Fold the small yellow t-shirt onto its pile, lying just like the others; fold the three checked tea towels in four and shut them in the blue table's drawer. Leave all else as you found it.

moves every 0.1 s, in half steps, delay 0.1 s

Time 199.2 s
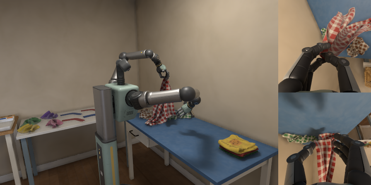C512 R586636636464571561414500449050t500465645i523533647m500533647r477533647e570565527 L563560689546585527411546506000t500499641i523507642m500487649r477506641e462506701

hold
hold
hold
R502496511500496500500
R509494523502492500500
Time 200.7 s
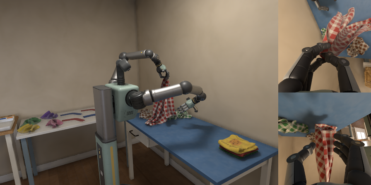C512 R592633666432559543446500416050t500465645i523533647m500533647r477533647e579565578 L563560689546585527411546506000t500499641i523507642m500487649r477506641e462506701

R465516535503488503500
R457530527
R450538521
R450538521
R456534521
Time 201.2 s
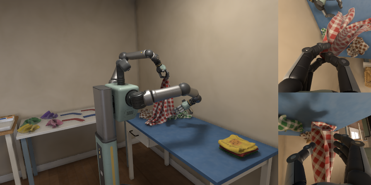C512 R581641674429557540451500413050t500465645i523533647m500533647r477533647e579570583 L563560689546585527411546506000t500499641i523507642m500487649r477506641e462506701

R464526520
R472518514
R482510508
R491504502
R496500499
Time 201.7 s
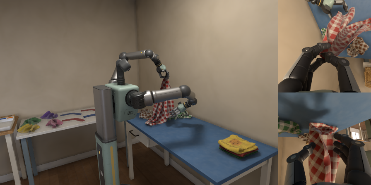C512 R575646677429557540451500413050t500465645i523533647m500533647r477533647e579573583 L563560689546585527411546506000t500499641i523507642m500487649r477506641e462506701

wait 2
Rt500502500i500498500m500498500r500498500
Ri500499500m500499500r500499500
Rt500507499i500496500m500496500r500496500
Rt500501500i500499500m500499500r500499500
Rt500505499i500497499m500497499r500497499
Rt500501500i500499500m500499500r500499500
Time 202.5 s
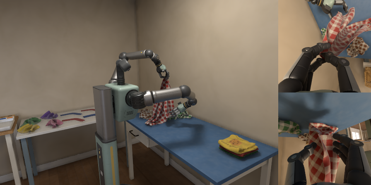C512 R575646677429557540451500413041t500470644i523529646m500529646r477529646e579573583 L563560689546585527411546506000t500499641i523507642m500487649r477506641e462506701

Rt500503500i500498500m500498500r500498500
Rt500508499i500496500m500496500r500496500
Rt500502500i500498500m500498500r500498500
Rt500501500
Rt500505499i500496499m500497499r500496499
Rt500502500i500497500m500497500r500497500
Rt500502500i500499500m500499500r500499500
Rt500509497i500495499m500495499r500495499
Rt500499501i500498501m500499501r500498501
Rt500503500i500498500m500498500r500498500
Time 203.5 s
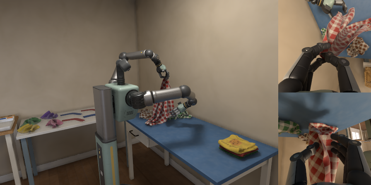C512 R575646677429557540451500413027t500479643i523523646m500523646r477523646e579573583 L563560689546585527411546506000t500499641i523507642m500487649r477506641e462506701

Rt500507498i500496499m500496499r500496499
Rt500500501i500498500m500498500r500498500
Rt500500501i500499500r500499500
Rt500504500i500497500m500497500r500497500
Rt500499501i500499500m500499500r500499500
Ri500501500m500500501r500501500
Rt500503499i500499500m500498500r500498500
Rt500500501i500500501m500500501r500500501
Rt500501501i500496501m500496500r500496501
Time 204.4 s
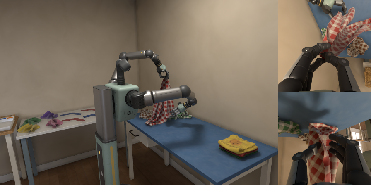C512 R575646677429557540451500413019t500482644i523519646m500520647r477519646e579573583 L563560689546585527411546506000t500499641i523507642m500487649r477506641e462506701

Rt500500501m500496500
Rt500507498i500496499m500495499r500496499
Rt500501500i500498500m500499500r500498500
Rt500503499i500498499m500499499r500497499
Rt500507498i500495499m500496499r500495499
Rt500500501i500498500m500498500r500498500
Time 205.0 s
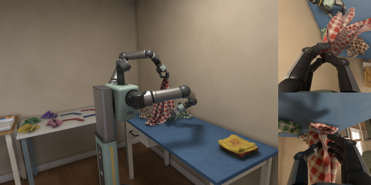C512 R575646677429557540451500413011t500486644i523515646m500515646r477514646e579573583 L563560689546585527411546506000t500499641i523507642m500487649r477506641e462506701

Rt500503499i500498500r500499500
Rt500498502i500501501m500501501
Rt500500501i500497501m500497501r500498501
Rt500502500i500499500m500499500r500499500
Rt500510496i500494498m500495498r500495498
Rt500502500i500497500m500497500r500498500
Rt500503501i500496500m500496500r500496500
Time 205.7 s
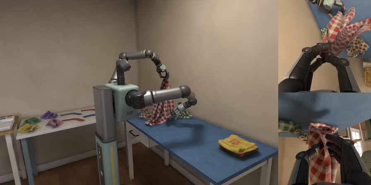C512 R575646677429557540451500413001t500491643i523509646m500510646r477510646e579573583 L563560689546585527411546506000t500499641i523507642m500487649r477506641e462506701

Ri500497501m500497501
Rt500503501i500495500m500496500r500496500
Rt500504500i500495500m500495500r500496500
Rt500505500i500495500m500493499r500496500
Rt500506500i500495500r500496501
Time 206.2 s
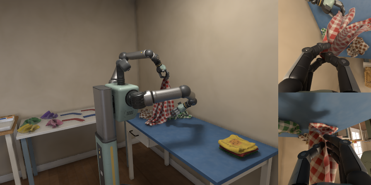C512 R575646677429557540451500413000t500492646i523504647m500509648r477505646e579573583 L563560689546585527411546506000t500499641i523507642m500487649r477506641e462506701

Rt500502499m500497498r500496500
Rt500507497i500497499m500493497r500498499
Rt500517491i500492496m500486494r500493496
Rt500524486i500489494m500482493r500490495
Rt500526484i500489494m500480492r500490495
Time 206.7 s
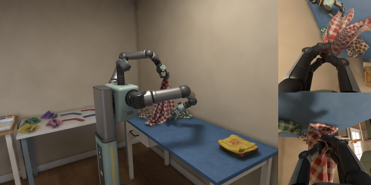C512 R575646677429557540451500413000t500494646i523495644m500511649r477497644e579573583 L563560689546585527411546506000t500499641i523507642m500487649r477506641e462506701

hold
Rt500525485
Ri500498499
hold
hold
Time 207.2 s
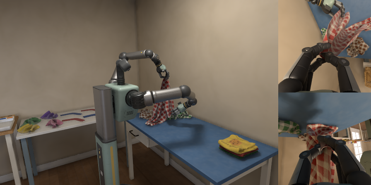C512 R575646677429557540451500413000t500496645i523490641m500512649r477495643e579573583 L563560689546585527411546506000t500499641i523507642m500487649r477506641e462506701

hold
R501494496500502498500 L496496501
R504486491501504496500 L497494503
R510474482499508494500 L496490507500498498500
R514464475498510491500 L498488510501498496500
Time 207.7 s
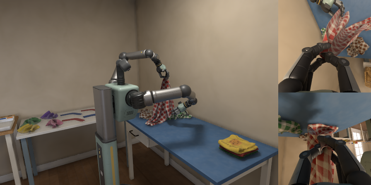C512 R577643675432559543448501415000t500496645i523490641m500512649r477495643e579571579 L563560690546585527412546505000t500499641i523507642m500487649r477506641e462506701

R519454470498512489500 L497484514501498494500
R522448466498514489500 L496482518501498494500
R522444466498516489500 L497482520501496496500
R522444468499516487500 L497484520501496496500
R521444472499514487500 L498484518501498496500
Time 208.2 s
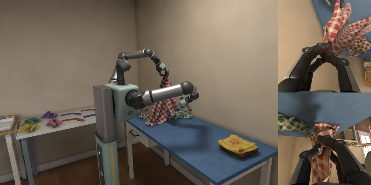C512 R584630667445566550437507422000t500496645i523490641m500512649r477495643e579561564 L563556695549582529413550503000t500499641i523507642m500487649r477506641e460506702

R520444476497514487500 L498484518501498494500
R517442479497516487500 L497484520501498494500
R517442481499516485500e484462463 L497484520501498496500
R516440483500514482500 L499482522501498496500
R514440485501514480500 L497484520501498494500
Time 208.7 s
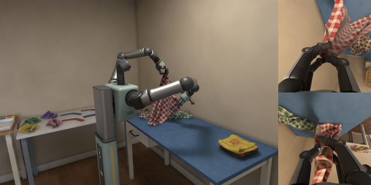C512 R590615661462573556428515432000t500496645i523490641m500513649r477495643e575552552 L564552700551580531415553502000t500499641i523507642m500487649r477506641e458506704

R516436485501514480500 L499484522499498494500
R515436487501514480500 L499484522499498496500
R515436489501514480500 L498486524501496496500
R515436489503514480500 L498486524501496494500e494500501
R514434491503514478500 L499484522501498494500
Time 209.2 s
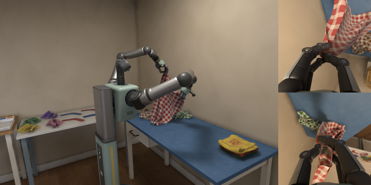C512 R595598658484578561424530442000t500496645i523490641m500513649r477495643e569544544 L564548706554578532418557500000t500499641i523507642m500487649r477506641e455507706

R512434491501516478500 L497484520501498496500
R512434493501516480500 L499486522501498496500
R514436495501514480500 L501486523501498494500
R514436495501514480500e478464499 L503486521501498494500
R512436494501514480500 L501486521501498496500
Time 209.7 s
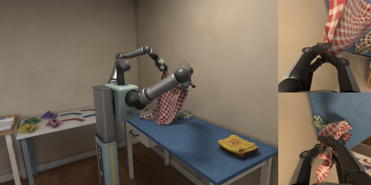C512 R600581656508578563424546453000t500496645i523490641m500513649r477495643e564536540 L565544712557575534420561500000t500499641i523507642m500487649r477506641e454507707

R512434494499514479500 L499486520501498496500
R511434496495514478500 L500486518501498494500
R511436498492514480500 L502488519501498494500
R513436499492514480500 L503488521501498494500
R513434499492514480500 L504488519501498494500
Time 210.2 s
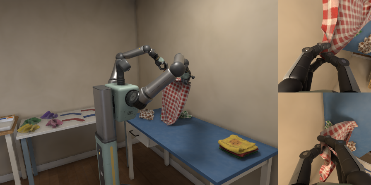C512 R605564655531576557429558461000t500497645i523490641m500513649r477495643e557525544 L567541717560572535423564499000t500499641i523507642m500487649r477506641e453507709

R513436497490514479500e466454533 L504486517501498494500
R511436498490514479500e463454534 L504486517501498494500
R510434500493514478500e465460537 L502486517
R510434500493514478500 L504488517501498496500
R510436500492512480500 L507488516501498494500
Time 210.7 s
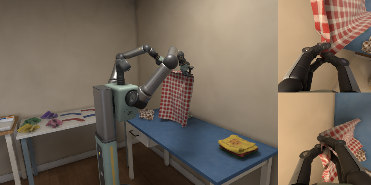C512 R609547654552572546436568465000t500497645i523490641m500513649r477495643e547514553 L569538722562569537426567498000t500499641i523507642m500487649r477506641e454508709

R510442500492512482500 L505488514501500494500
R508450500493512484500 L503490513501500496500
R504462499496508489500 L500492508501498496500
R502478499497504493500 L499494504t500486491
R503490497499502496500
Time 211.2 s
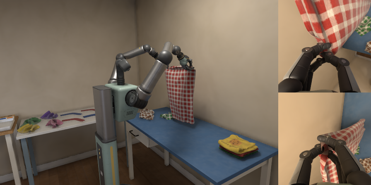C512 R612536655563567538442574466000t500497645i523490641m500513649r477495643e541509560 L570536725564567538429570498000t500499641i523507642m500487649r477506641e454509710

R501496496t500522486
hold
hold
hold
hold
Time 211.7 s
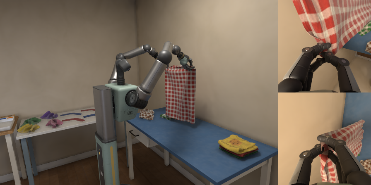C512 R612535655564567538443574466000t500497645i523490641m500513649r477495643e541508560 L570536725564567538429570498000t500498641i523507642m500487649r477506641e454509710

hold
hold
hold
hold
hold
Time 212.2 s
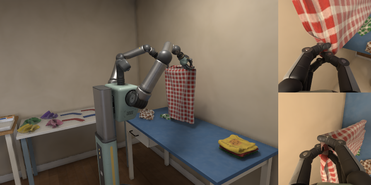C512 R612535655564567538443574466000t500497645i523490641m500513649r477495643e541508560 L570535725564567538429570498000t500498641i523507642m500487649r477506641e454509710

hold
hold
hold
hold
hold
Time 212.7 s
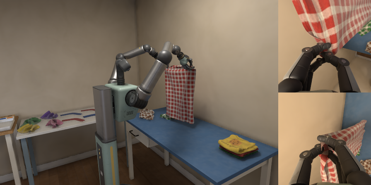C512 R612536655564567538443574466000t500497645i523490641m500513649r477495643e541508560 L570535725564567538429570498000t500498641i523507642m500487649r477506641e454509710

hold
hold
hold
hold
hold
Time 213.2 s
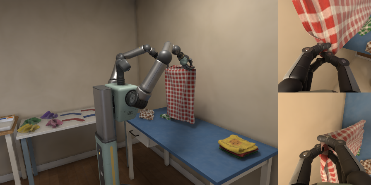C512 R612536655564567538443574466000t500497645i523490641m500513649r477495643e541508560 L570535725564567538429570498000t500498641i523507642m500487649r477506641e454509710

hold
hold
hold
hold
hold
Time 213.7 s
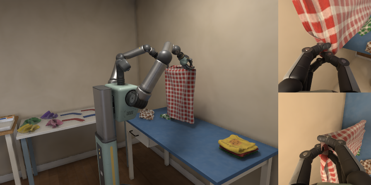C512 R612536655564567538443574466000t500497645i523490641m500513649r477495643e541508560 L570535725564567538429570498000t500498641i523507642m500487649r477506641e454509710

hold
hold
hold
hold
hold
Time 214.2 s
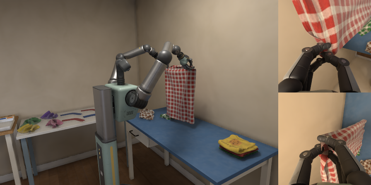C512 R612536655564567538443574466000t500497645i523490641m500513649r477495643e541508560 L570535725564567538429570498000t500498641i523507642m500487649r477506641e454509710

hold
hold
hold
hold
hold
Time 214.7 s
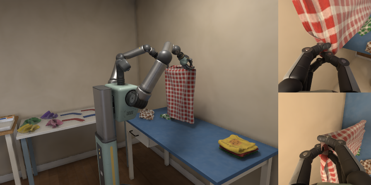C512 R612536655564567538443574466000t500497645i523490641m500513649r477495643e541508560 L570535725564567538429570498000t500498641i523507642m500487649r477506641e454509710

hold
hold
hold
hold
hold
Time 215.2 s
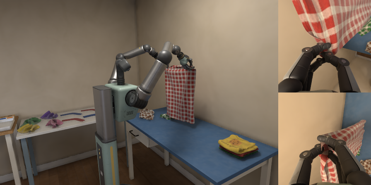C512 R612536655564567538443574466000t500497645i523490641m500513649r477495643e541508560 L570535725564567538429570498000t500498641i523507642m500487649r477506641e454509710

R500496500 L500496502
R506492501 L505492505
R515488506502500499500 L512488511500500498500
R523484507 L517484516499498496500
R528480511501500496500 L522480520
R530476511 L526478522500498498500e528500484
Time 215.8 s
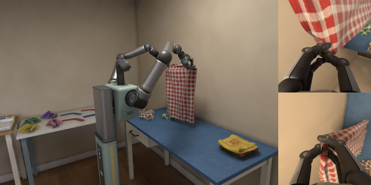C512 R617532657565566538444575466000t500497645i523490641m500513649r477495643e541509564 L575532729565566538430571497000t500498641i523507642m500486649r477506641e457509709

R528476511503502497500 L524478522501498496500e528500484
R525478508 L520480519501498496500e526502488
R518484504e511508523 L511486515
R510490500e515510514 L504490509500498498500
R505496497500500498500e511508507 L501496506
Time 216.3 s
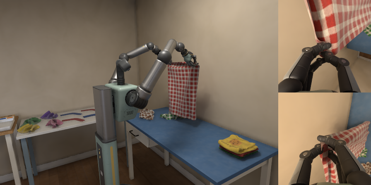C512 R623528660566565539444576467000t500497645i523490641m500513649r477497644e543509571 L580528733566564539431573496000t500498641i523507641m500486649r477506641e462509706

R501496496
hold
hold
R499498496
B501497500
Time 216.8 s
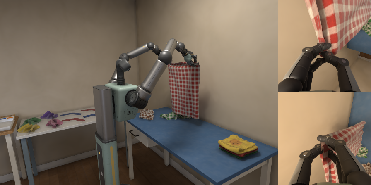C512 R623528660566564539445577467000t500497645i523490641m500513649r477497644e543510571 L580528733566564539432573496000t500498641i523507641m500486649r477506641e462509706

B502489500
R501498494502500500500 B504477501
B507465501
B509454501
B511446501
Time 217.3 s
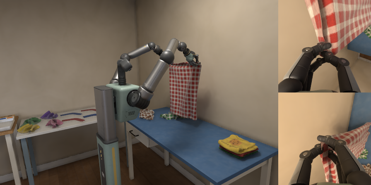C512 R630528653566564539445577467000t500497645i523490641m500513649r477497644e553510560 L586528726566564539432573495000t500498641i523507641m500486649r477506641e472509695

B512441501
B512438501
R494496501 B512436501
B512439502
B511443501
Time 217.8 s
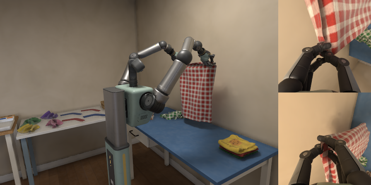C512 R653528628566564539445577467000t500497645i523490641m500513649r477497644e576510535 L610528700566564539432573495000t500498641i523507641m500486649r477506641e494509670

B510449501
B508457501
B506468501
B504479500
B502491500
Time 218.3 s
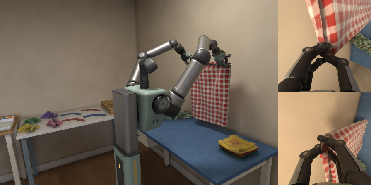C512 R670528609565564540445577467000t500497645i523490641m500513649r477497644e590510520 L626528682566564540432573495000t500498641i523507641m500486649r477506641e508509654

hold
hold
hold
hold
hold
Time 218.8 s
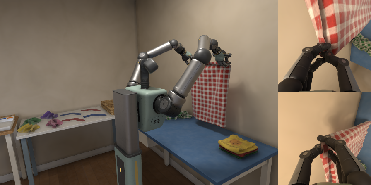C512 R669528611566564540445577466000t500497645i523490641m500513649r477497644e590510520 L625528683566564539432573495000t500498641i523507641m500486649r477506641e508509654

hold
hold
hold
hold
R496498499500500500500 L496498499
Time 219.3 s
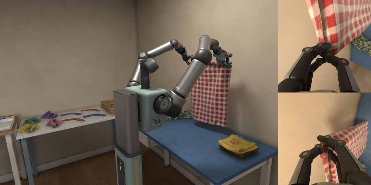C512 R670528610566564540445577467000t500497645i523490641m500513649r477497644e591510519 L626528682566564539432573495000t500498641i523507641m500486649r477506641e508509654

hold
hold
R497502495 L496502499
R493506494500500502500 L492508498500500502500
R490512491497500505500 L488516497499502506500
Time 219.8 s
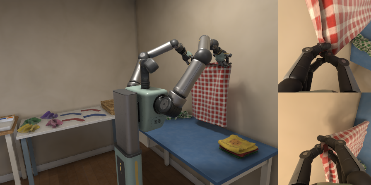C512 R669529610565564540445576466000t500497645i523490641m500513649r477497644e591510519 L626528682566564540432573495000t500498641i523507641m500486649r477506641e508509654

R486520489496502507500 L485522494496502507500
R479530485495502511500 L478532491495502511500
R474538481493502513500 L472540489494502515500
R472538479493502513500 L470540487494502515500
R468538478493500513500 L469540484494502515500
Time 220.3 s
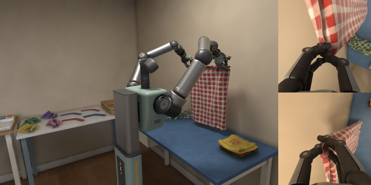C512 R665537607560572535438570463000t500497645i523490641m500513649r477497644e592510518 L622536680560572535425566494000t500498641i523507641m500486649r477506641e507510656

R467534476492500515500 L465536482493502513500
R465532475493500513500 L463534481493500513500
R462532477493500513500e495496486 L461532481493500513500e492498500
R461532474493500513500e487490487 L458532480492500515500
R461530474493502513500e491494488 L456530477493500513500
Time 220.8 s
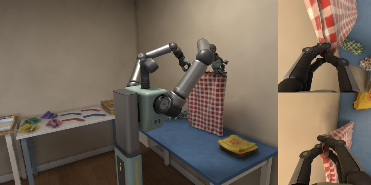C512 R656546601551580530431559458000t500497644i523490641m500513649r477497644e590509513 L613546675552580530418556491000t500498641i523507641m500486649r477506641e503509658

R461528474495502513500e499500487 L458530478493498513500
R461530474492500515500e503502488 L459530480493498513500e492498500
R463532475492500515500e496498489 L460532478493500513500e487494495
R463532475493500513500e490494489 L458534478492500515500e488496497
R460530476493500513500e494496490 L458532480492500515500e495500503
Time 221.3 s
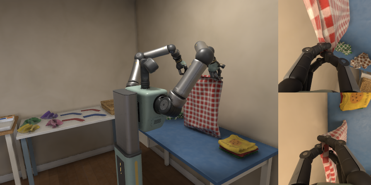C512 R646555595542588524425548455000t500497644i523490641m500513650r477497644e589508509 L603555668542587525412546488000t500498641i523507641m500486649r477506641e499509659

R462532477492500515500e502500492 L459532480492500515500e498502508
R464534477492500515500 L463534481493500513500e498504508
R464534477492500515500 L463536481492500515500e496500501
R462534477493500513500 L462534479492500515500e491496494
R462532477493500513500e502502492 L462534479492498515500e492498498
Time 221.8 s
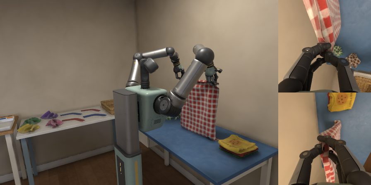C512 R637564590531593518420536452000t500497644i523490641m500513650r477497644e589509506 L593564663531593518407534485000t500498641i523507641m500486649r477506641e496509659

R463532475492502515500e493496494 L460534478493500513500e497502505
R464534477492502515500m500477490e497498493 L461534481491500512500e500506510
R464536479492500515500e506504493 L461536481491500514500
R464536479492500515500 L463536481492500515500
R466534478493500513500 L464536479492500515500m500523491
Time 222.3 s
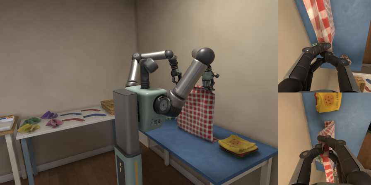C512 R627574584519597511416522450000t500497644i523490641m500513650r477497644e589509504 L584574658520597511404522483000t500498641i523507641m500486649r477506641e495510662

R464534477493500513500 L464536479492500515500
R462536477492500515500 L462536479492500515500
R462536477492500515500 L461534481493500513500t500486491
R464534477492500515500 L461534481493500513500
R464536477491500514500 L462536479492500515500r500501500
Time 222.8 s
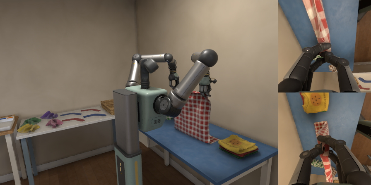C512 R618583579508600505414509449000t500498644i523490641m500513650r477497644e593512502 L575583652508600505402509482000t500498641i523507641m500486649r477506641e495513666

R464536479491500514500 L464536479492500517500e508510508
R464536479492500515500 L464536479491500514500e506510510
R464536477492500515500 L464536479491500514500
R464534477492500515500 L464536479492500515500i500501500
R464534479492500515500 L462538479492500515500
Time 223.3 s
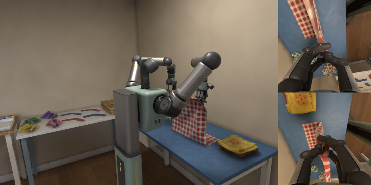C512 R609593573495600497414494449000t500498644i523490641m500514650r477497644e597516501 L566593647495600497402495482000t500498641i523507641m500486649r477507641e496516670

R464536479492500515500 L464536479492500515500
R464536479492500515500e516514502 L464536479491500514500i500499500
R464536477492500515500e516514502 L464536479491500514500i500499500
R464536479492500515500e518518502 L461538481492500515500
R464536479492500515500 L464536479492500515500
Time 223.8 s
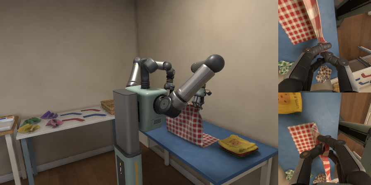C512 R600603568482598489416479450000t500498644i523490641m500514650r477497644e602520500 L557603642482598489403481483000t500498641i523508641m500486649r477507641e498520674

R464536479492500515500 L466536480492500515500
R470532481493500513500 L469530482493500513500
R475526484494500509500 L475524486494500509500
R482516490496500507500 L482516490495500505500
R487508493 L487510495497500503500
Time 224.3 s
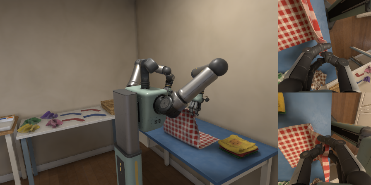C512 R593611563472595483419467452000t500498644i523490641m500514650r477497644e606524500 L549611637472595483406470484000t500497641i523508641m500486649r477507641e500525678

L493504496
hold
R499500498
hold
hold
